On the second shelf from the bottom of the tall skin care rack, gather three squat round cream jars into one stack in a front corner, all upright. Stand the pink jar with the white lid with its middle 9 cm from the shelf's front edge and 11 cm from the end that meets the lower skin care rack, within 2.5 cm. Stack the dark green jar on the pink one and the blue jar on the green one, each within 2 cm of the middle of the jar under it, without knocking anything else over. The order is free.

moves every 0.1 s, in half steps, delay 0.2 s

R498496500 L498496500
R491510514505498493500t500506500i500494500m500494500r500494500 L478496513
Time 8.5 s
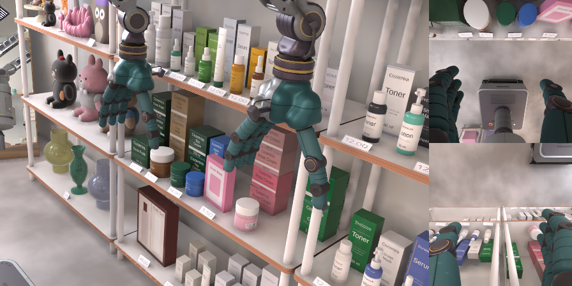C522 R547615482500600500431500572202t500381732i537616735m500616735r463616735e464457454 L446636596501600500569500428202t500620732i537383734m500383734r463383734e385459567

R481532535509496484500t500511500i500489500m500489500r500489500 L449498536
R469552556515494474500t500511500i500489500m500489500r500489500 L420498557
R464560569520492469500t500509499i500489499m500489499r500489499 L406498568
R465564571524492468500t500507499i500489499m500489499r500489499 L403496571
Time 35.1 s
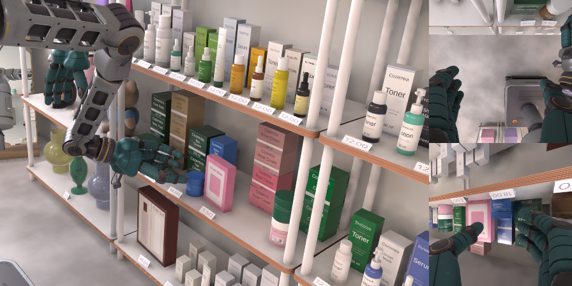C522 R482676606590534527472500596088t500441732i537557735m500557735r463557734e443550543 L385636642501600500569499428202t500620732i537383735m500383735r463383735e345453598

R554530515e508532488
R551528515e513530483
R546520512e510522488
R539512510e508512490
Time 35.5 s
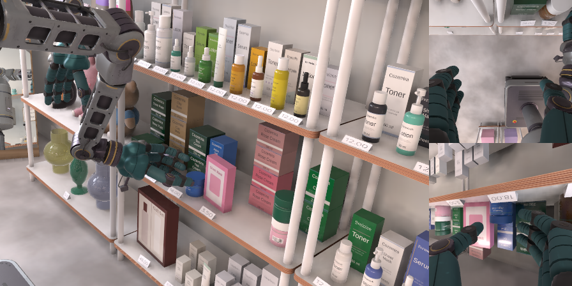C522 R488679608591533526472500596088t500441732i537557735m500557735r463557734e443553542 L385636642501600500569499428202t500620732i537383735m500383735r463383735e345453598

R520506506
R508500500
hold
hold
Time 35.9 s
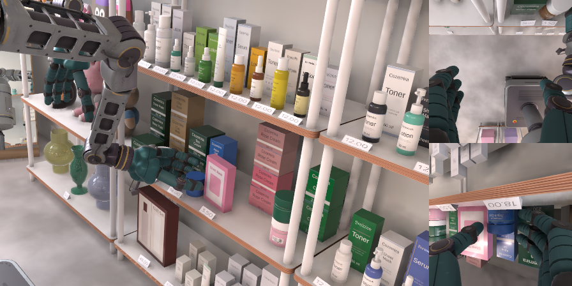C522 R497684611591533526472500596088t500441732i537557735m500557735r463557734e445557540 L385636642501600500569499428202t500620732i537383735m500383735r463383735e345453598

hold
hold
hold
R498498498
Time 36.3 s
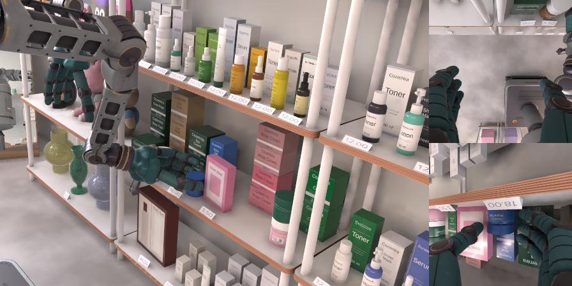C522 R497684611590534527472500596088t500441732i537557735m500557735r463557734e445556540 L385636642501600500569499428202t500620732i537383735m500383735r463383735e345453598

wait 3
Rt500506500i500494500m500494500r500494500
Rt500511500i500489500m500488500r500489500
Rt500512500i500488500m500488500r500488500
Rt500512500i500488500m500487500r500488500
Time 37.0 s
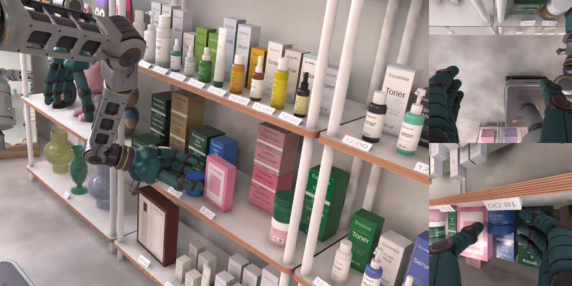C522 R497684611590534527472500596086t500441732i537556735m500556735r463556735e445557540 L385636642501600500569499428202t500620732i537383735m500383735r463383735e345453598

Rt500512500i500488500m500487500r500488500
Rt500499500i500488500m500500499r500488500
Rt500505498i500499499m500496498r500501499
Rt500512497i500497498m500494498r500502499
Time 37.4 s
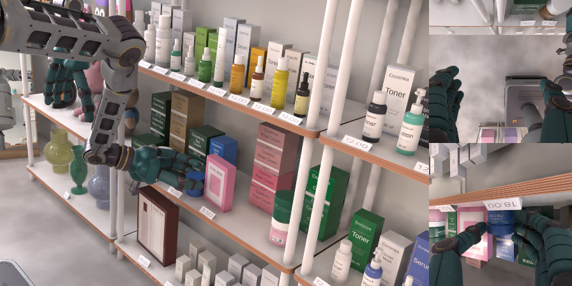C522 R497684611590534527472500596066t500451733i537543735m500546736r463541735e445557540 L385636642501600500569499428202t500620732i537383735m500383735r463383735e345453598

Rt500518495i500496497m500492498r500501498
Rt500516496i500494498
R499482496t500515497i500492499m500489498r500497500
R497456495i500491498r500498500
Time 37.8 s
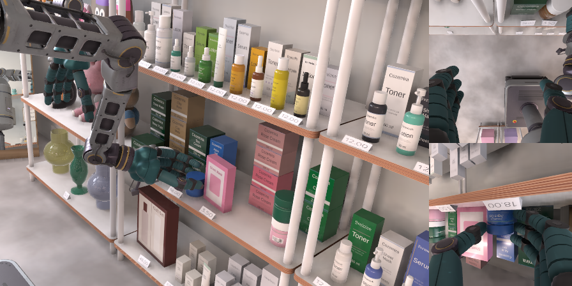C522 R497684611590534527472500596066t500451732i537543735m500546735r463539734e445557540 L385636642501600500569499428202t500620732i537383735m500383735r463383735e345453598

R492436490
R479432480m500487497
R476450477e511464495
R487472487
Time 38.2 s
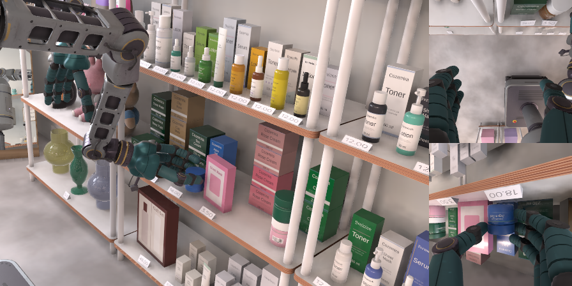C522 R496679610590534527471500596065t500454731i537544735m500547735r463536733e447550540 L385636642501600500569499428202t500620732i537383735m500383735r463383735e345453598

hold
R502496500
hold
R496486482500504498500
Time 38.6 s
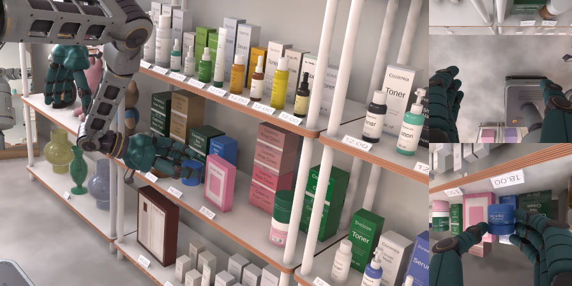C522 R493672607590535527471500596065t500453732i537544735m500547735r463536733e449544539 L385636642501600500569499428202t500620732i537383735m500383735r463383735e345453598

R490476455500508500500
R496464427500510500500
R513452409502514500500e538464469
R534444404500516498500e545460461
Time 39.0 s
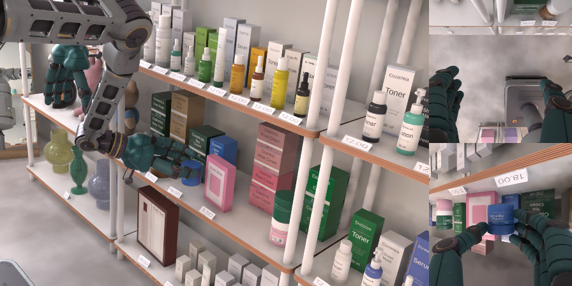C522 R492671605591534525473500596065t500453732i537544735m500547735r463536733e449543539 L385636642501600500569499428202t500620732i537383735m500383735r463383735e345453598

R549440407500516498500e546454457 Le503508503
R563440412500514498500e545450453
R572440418499512496500e544446449
R577442422499512496500e538448451
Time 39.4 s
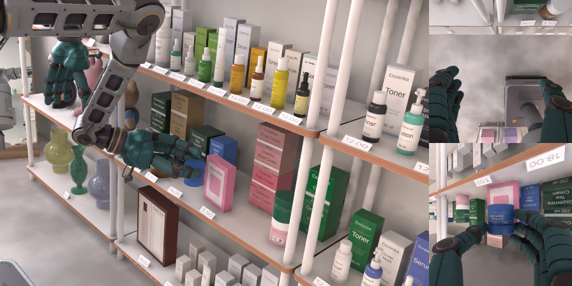C522 R497660585592535518481500598065t500453732i537544735m500547735r463536733e458533531 L385636642501600500569499428202t500620732i537383735m500383735r463383735e345453598

R578444425500512498500e537450447
R583442430500512498500e536446443
R589446431500512498500e533452444
R592456433500510498500e529458444
